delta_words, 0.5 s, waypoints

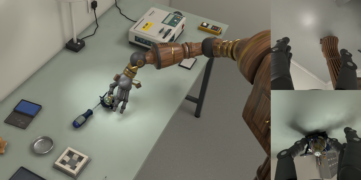R -70 1187 1127, -50 80 -33, 41 -11 -90, 41, tips 0 -31 145, 23 78 145, 0 28 146, -23 81 144. L 316 887 292, 0 100 0, -29 0 96, 126, tips 0 76 145, 23 -74 147, 0 -74 147, -23 -74 147. Camera 1214, 2 70 71, 100 -3 0

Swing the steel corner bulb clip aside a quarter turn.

R right 6 up 8 away 6 tipaway 0 open 38t500479500i500514492m500524500r500514492 L away 1 tipaway 0
